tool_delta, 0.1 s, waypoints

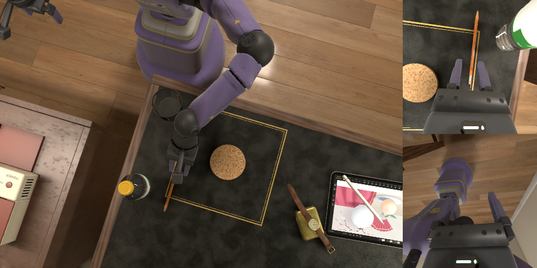R -389 790 398, 0 100 0, -96 0 29, 68. L -60 911 21, -16 81 -57, -96 1 29, 29. Camera 961, 0 99 13, 100 0 0

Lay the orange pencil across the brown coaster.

R499499499 L495504507499500500500
